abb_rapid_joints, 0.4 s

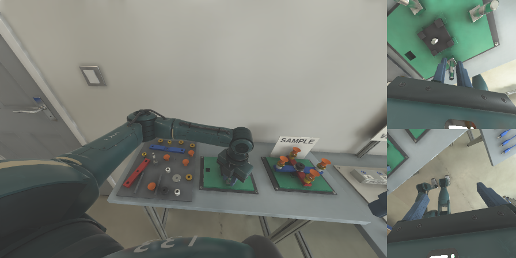R joints 108 71 -83 126 -70 105 -121, 331 -279 258, 0 0 -100, 0 -100 0, 110. L joints 76 20 -89 98 76 -88 56, 420 27 44, 1 0 -100, -38 -92 0, 23. Torso joints 414. Base. Camera 108 36 505, 72 33 -61, 42 -91 0
T_ROB_R: MoveAbsJ [108.3,70.6,-83.2,126.1,-70.4,105.5,-121.3], vmax, fine, tool0;
T_ROB_R: g_MoveTo 110.0;
T_ROB_L: MoveAbsJ [76.0,20.1,-89.0,98.3,76.0,-88.1,55.8], vmax, fine, tool0;
T_ROB_L: g_MoveTo 22.9;
Set_torso [413.7];
Set_base [0.0,0.0,0.0];

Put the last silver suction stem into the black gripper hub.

T_ROB_L: MoveAbsJ [79.0,20.3,-86.1,99.9,79.5,-91.8,56.5], vmax, fine, tool0;
Set_base [-0.2,-0.1,0.0];
